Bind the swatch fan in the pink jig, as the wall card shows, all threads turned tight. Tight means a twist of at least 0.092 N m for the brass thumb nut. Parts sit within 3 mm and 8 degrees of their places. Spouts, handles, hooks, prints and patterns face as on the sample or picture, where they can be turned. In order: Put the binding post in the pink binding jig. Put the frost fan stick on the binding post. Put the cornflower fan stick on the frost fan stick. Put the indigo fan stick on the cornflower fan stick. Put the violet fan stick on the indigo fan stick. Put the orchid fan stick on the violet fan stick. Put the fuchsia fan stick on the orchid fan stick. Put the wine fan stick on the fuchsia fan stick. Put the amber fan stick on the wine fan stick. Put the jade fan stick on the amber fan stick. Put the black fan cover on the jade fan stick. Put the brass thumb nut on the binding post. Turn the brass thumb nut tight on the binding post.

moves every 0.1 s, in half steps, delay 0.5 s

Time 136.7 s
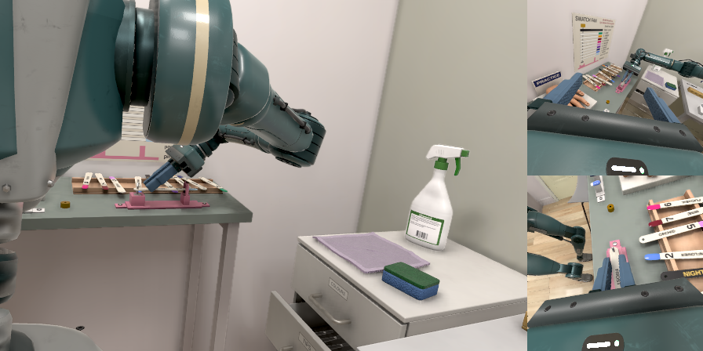C512 R442569485434568467455500589014e518524440 L372512437561519577579495439110e338566355

hold
hold
R500500500500500500510
R500500500500500500507
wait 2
R499484502500504500500
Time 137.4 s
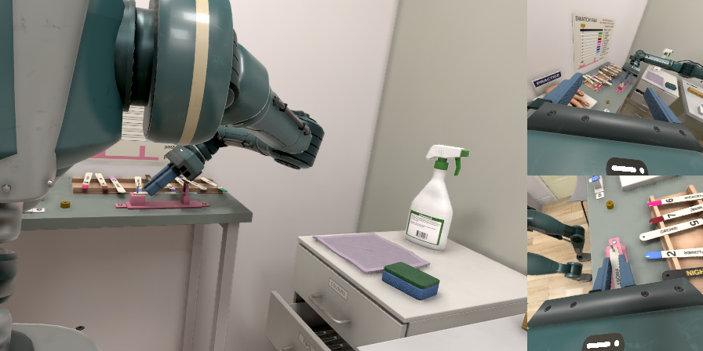C512 R442571485434568467455500589014e518525440 L372512437561519577579495439110e338566355

R497456505500512500500e520476498
R494438510500520500500
R492442516500530500500
R490456520500534500500
R489468522500536500500
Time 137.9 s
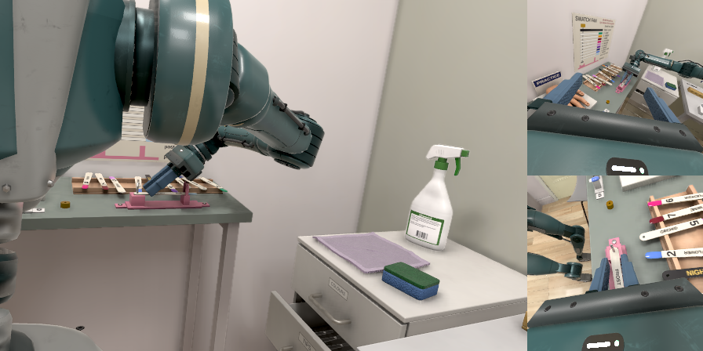C512 R442571485434568467455501589021e518525440 L372512437561519577579495439110e338566355

R489478522499536502500
R491486523499536502500
R491492523500536500500
R490496524501536498500
R488498523500536500500
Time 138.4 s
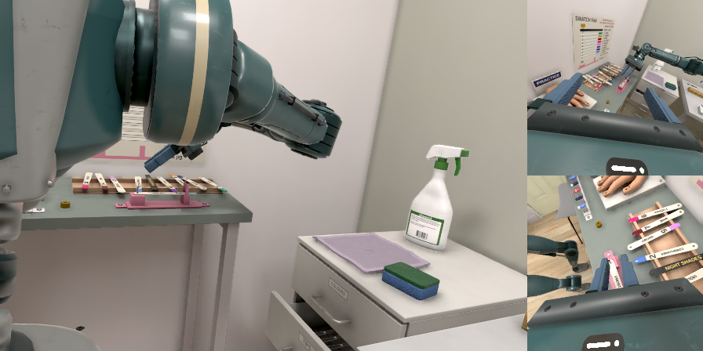C512 R440557489428568484478500598021e524519438 L372512437561519577579495439110e338566355

R491500523500538500500
R491502523500538500500
R491504523500536500500
R491506523500536500500
R491506523500536500500
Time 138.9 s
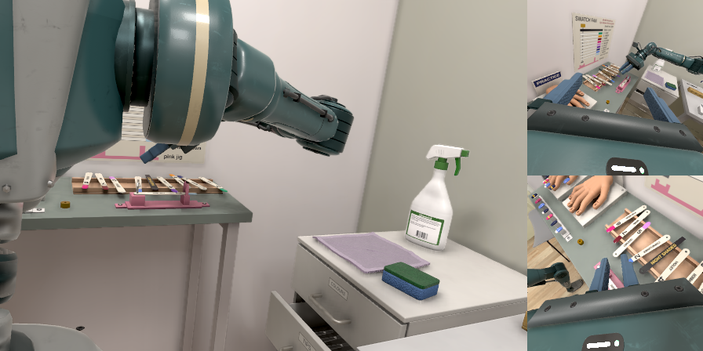C512 R437554495427568509512500599021e529517435 L372512437561519577579495439110e338566355

R489508522500538500500
R491510523500538500500
R491510523500538500500
R493512524500538500500
R491514523500536500500
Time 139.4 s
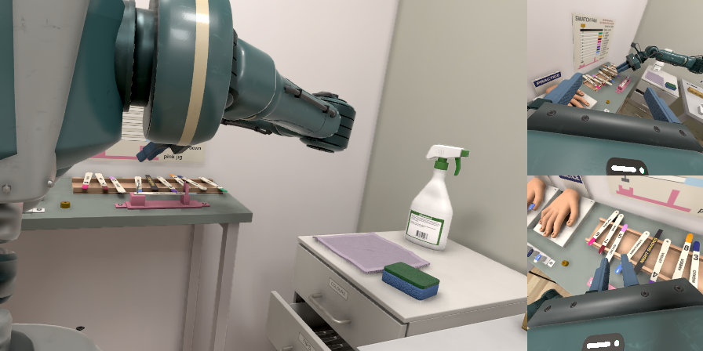C512 R435555501434567533544500590021e530516435 L372512437561519577579495439110e338566355

R491516523500536500500
R494518522500538500500
R494522522500538500500
R492528521500536500500
R492532521502534501500
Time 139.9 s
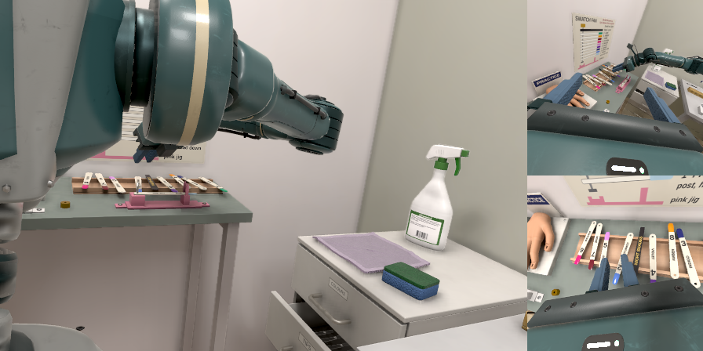C512 R432558507448567553572500570021e525518438 L372512437561519577579495439110e338566355

R495530516502528501500e463518511
R497524510500518500500
R500512504500510500500
R500506500
hold
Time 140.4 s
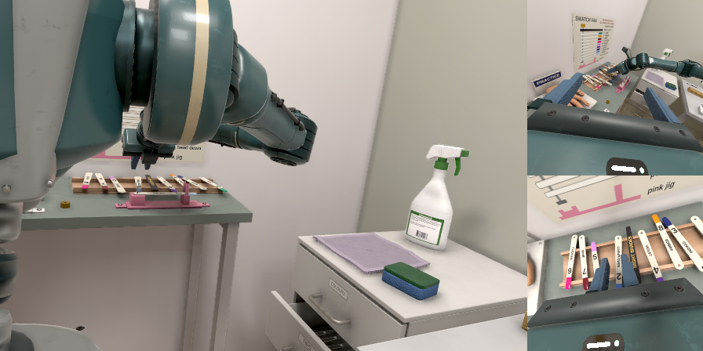C512 R429564513468567567590500543021e515524442 L372512437561519577579495439110e338566355

hold
hold
hold
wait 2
R493504519
R488508539
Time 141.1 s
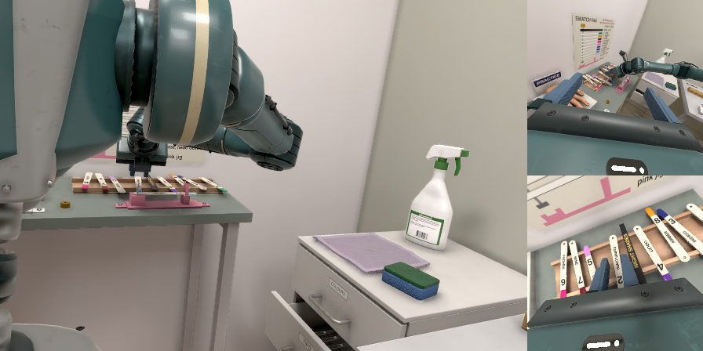C512 R429568514476566571595500531021e509528443 L372512437561519577579495439110e338566355

R484516551
R485520549
R489522533
R495520516
R500514504
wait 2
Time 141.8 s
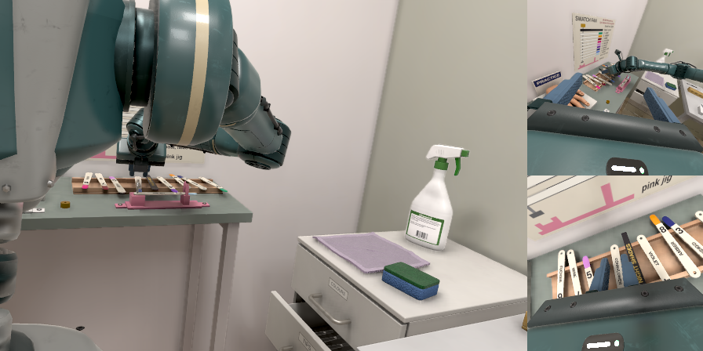C512 R426570523477567571595500531021e504528445 L372512437561519577579495439110e338566355

R498500499498500499488
hold
R500500500500500500500
hold
hold
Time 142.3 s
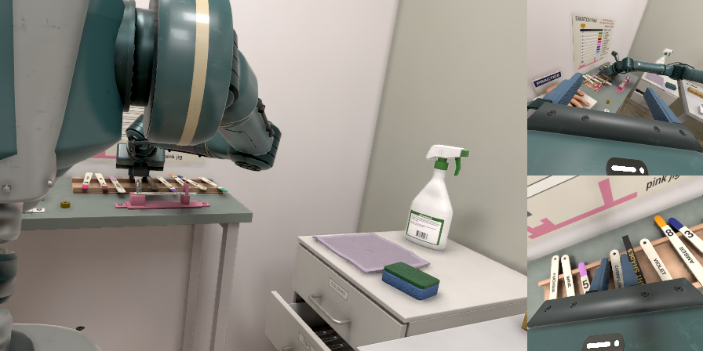C512 R425574526476566571595500531021e500529445 L372512437561519577579495439110e338566355

R500500500500500500494
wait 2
R500474496500488500500
R503448490500476500500
R505440484502470501500
R506450478502464501500
R509462473500462500500
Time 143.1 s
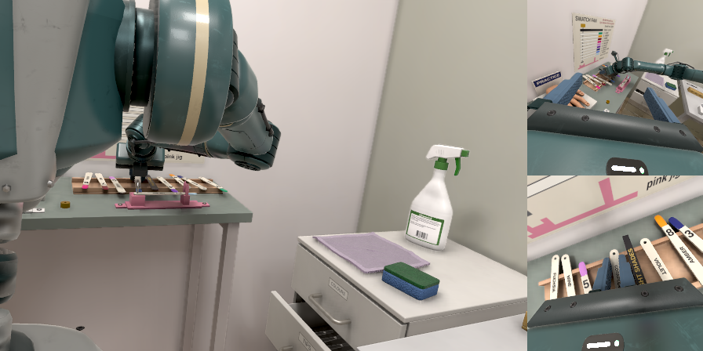C512 R425574526477567571595500531015e500529445 L372512437561519577579495439110e338566355

R510470471500462500500e546466490
R509478470499462502500
R510482468499462502500
R511488467500462500500
R511490467500460500500
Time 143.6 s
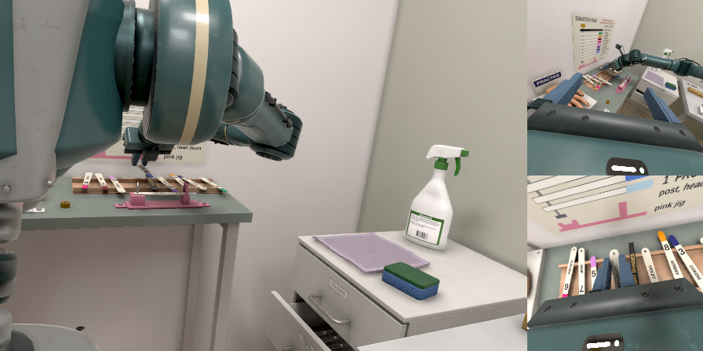C512 R426562522460566563584500554015e509524445 L372512437561519577579495439110e338566355

R511494467500460500500
R512496465500460500500
R513500463500462500500
R513500463502462501500
R512502465502460501500
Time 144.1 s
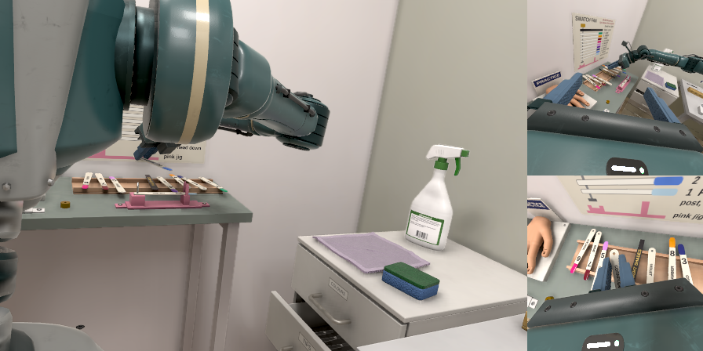C512 R429557514441567546561500579015e520517442 L372512437561519577579495439110e338565355

R513502466500460500500
R512502465500462500500
R513504463500462500500
R514508464500462500500
R513510466500462500500
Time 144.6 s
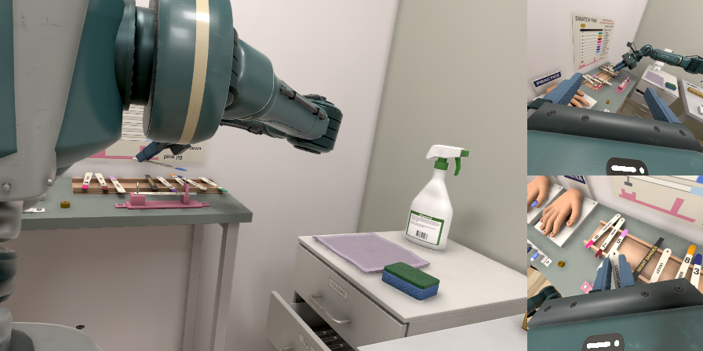C512 R433556504429566523530499596015e525517438 L372512437561519577579495439110e338565355

R513510466500462500500
R513514466500462500500
R513518466499462502500
R512520468499464502500
R510518476500472500500
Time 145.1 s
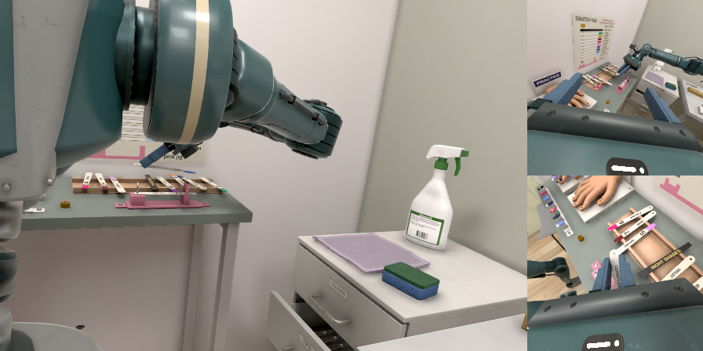C512 R437558495425566496494500600015e525519438 L372512437561519577579495439110e338565355

R507514485501484498500
R502506492500492500500
R501502498
hold
hold
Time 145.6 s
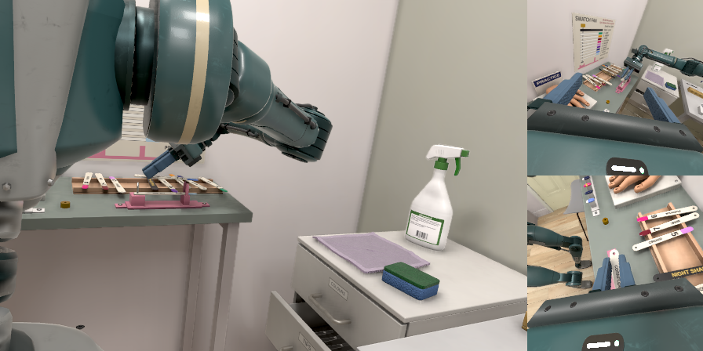C512 R441562486430566471461500592015e521522439 L372512437561519577579495439110e338565355

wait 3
R500502500501500498500
R498504499502502497500
R498506499502502497500
R500510500
R500512500
R500512500
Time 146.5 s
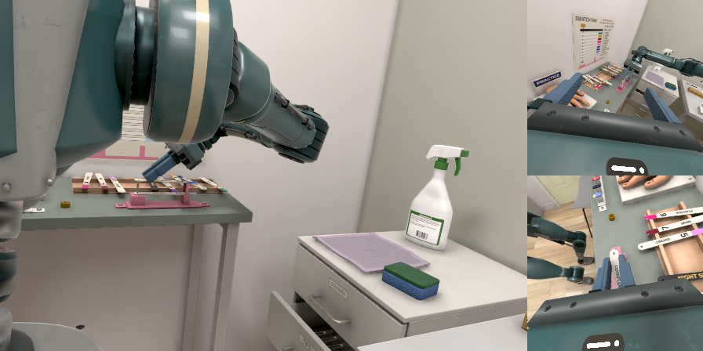C512 R441563485432566467456500590015e519522440 L372512437561519577579495439110e338565355

R500508500
R500506500
R500506500
R500508500
R500500500
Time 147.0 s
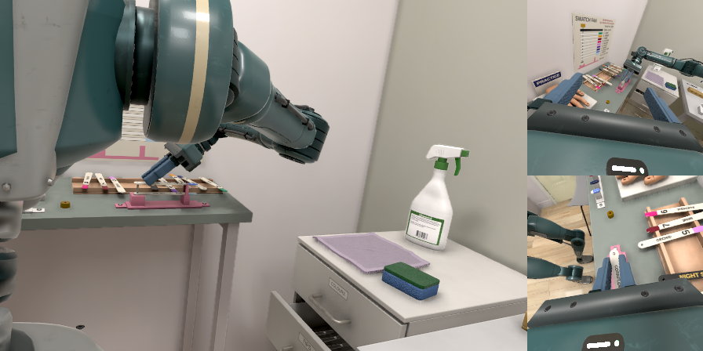C512 R441565485433567468457500590015e520523440 L372512437561519577579495439110e338565355

hold
hold
hold
hold
hold
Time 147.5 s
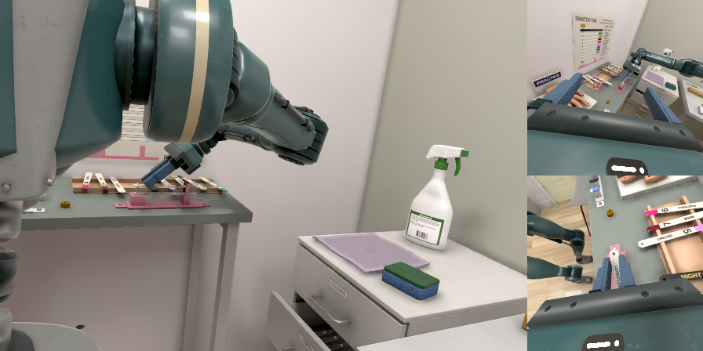C512 R441566485433567468457499590015e519523440 L372512437561519577579495439110e338565355

hold
R503498499
hold
R500498500
hold
R500504500
R500506500
R500508500
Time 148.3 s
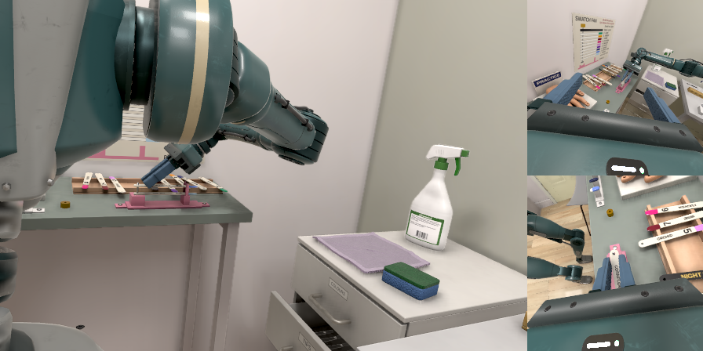C512 R441566485433567468457500590015e519523440 L372512437561519577579495439110e338565355

R500508500
R500510500
R500512500
R500512500
R500510500
hold
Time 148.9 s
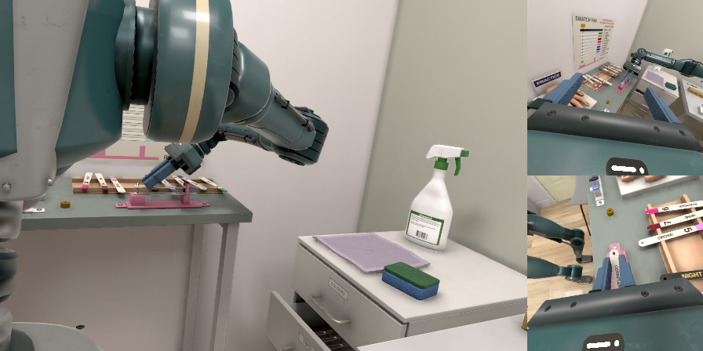C512 R441567485433567468457500590015e519523440 L372512437561519577579495439110e338565355

R500502500
R500500500
hold
hold
hold
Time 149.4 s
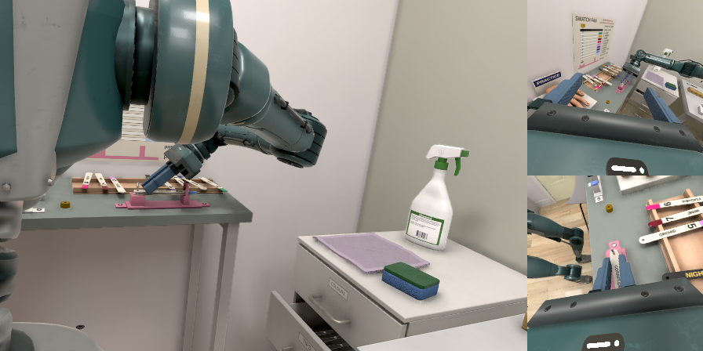C512 R441570485433567468457500590015e519524439 L372512437561519577579495439110e338565355

hold
hold
R500500500500500500510
R500500500500500500507
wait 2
R501488503500502500500
R504460509500508500500
R509438517500516500500
R516440528500526500500
R519450539500534500500
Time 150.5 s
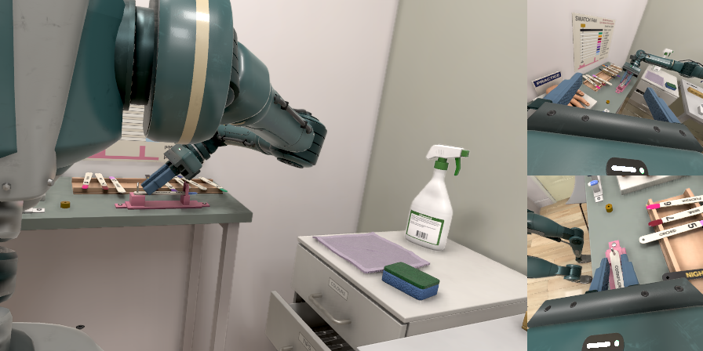C512 R441570485433567468457500590022e519524439 L372512437561519577579495439110e338565355

R521466543500538500500
R523480544500538500500
R523490544500538500500
R523496544500538500500
R523500544500536500500
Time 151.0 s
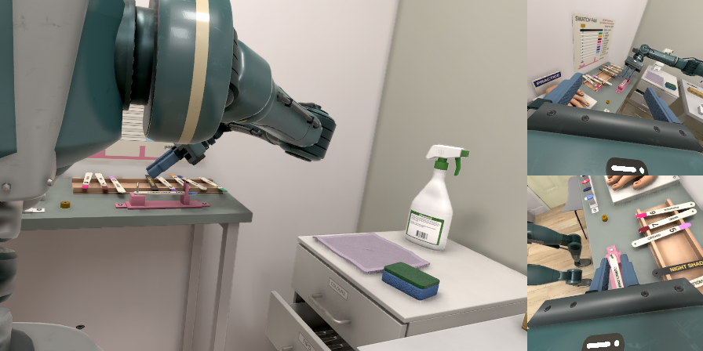C512 R443560488430568477468500595022e523520438 L372512437561519577579495439110e338565355

R524504545500536500500
R524508545500538500500
R524510545500538500500
R525510543500538500500
R524514545500538500500
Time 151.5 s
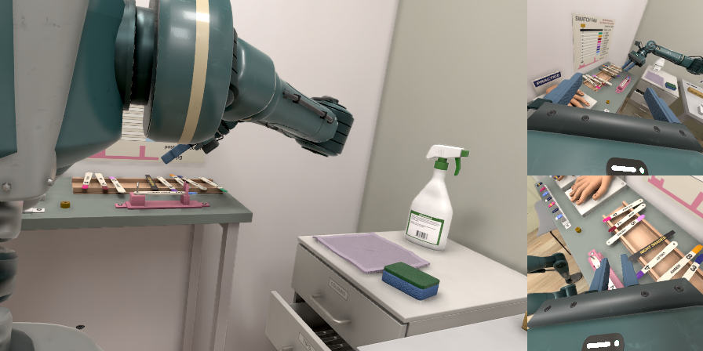C512 R449554500426567502503500600022e529517435 L372512437561519577579495439110e338565355

R524516545500536500500
R524520545500538500500
R525524543500538500500
R524530542500536500500
R523536539500534500500
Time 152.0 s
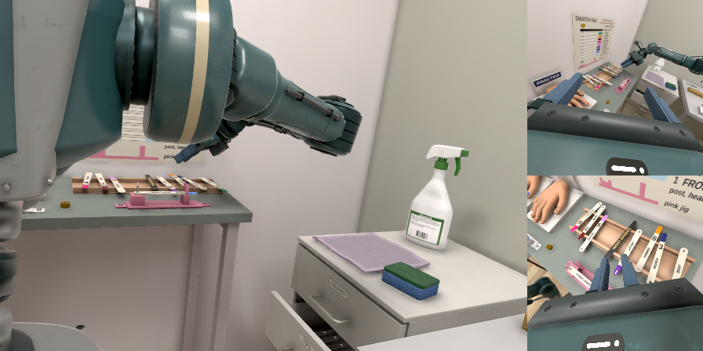C512 R455556512431567527537500593022e532516433 L372512437561519577579495439110e338565355

R518536532500528500500
R512528519500518500500
R507518509501510498500
hold
R500500500500500500500
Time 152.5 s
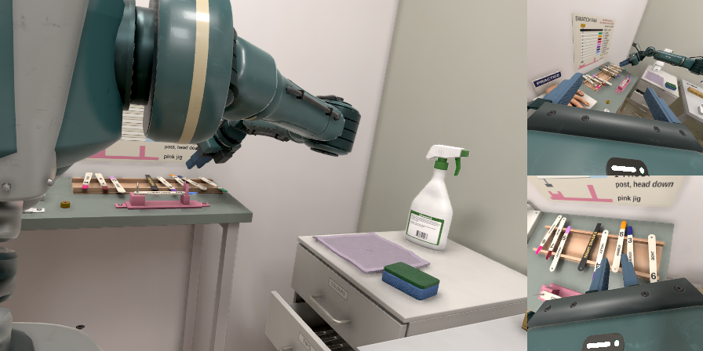C512 R462562524444567549566500575022e531517434 L372512437561519577579495439110e338565355

hold
hold
hold
hold
hold
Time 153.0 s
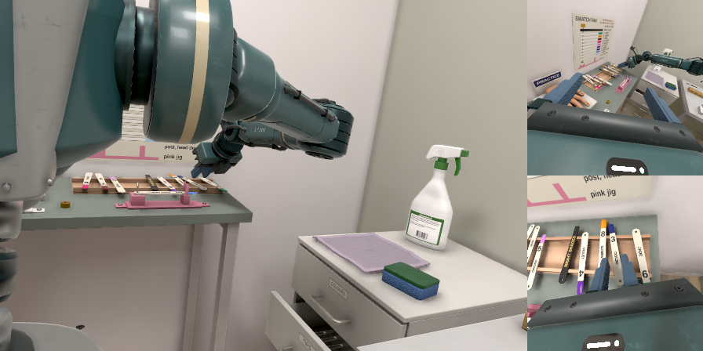C512 R464568529452567557577500564022e529518435 L372512437561519577579495439110e338565355

R498516503
R496530507498502499500
R495532504
R497522501
R502514501
hold
R500500500
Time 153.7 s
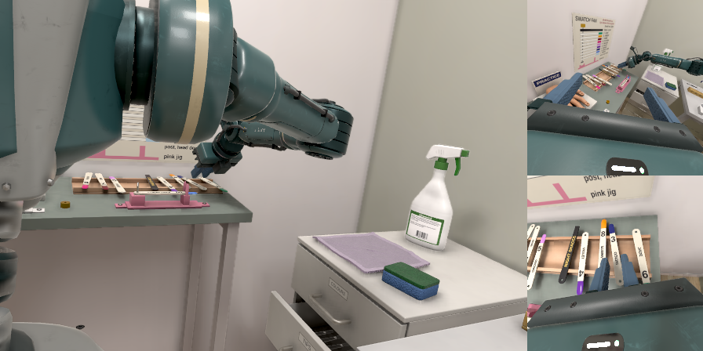C512 R464569529452567557576500565022e529519435 L372512437561519577579495439110e338565355

R498498499500500500488
hold
hold
hold
R500500500500500500494
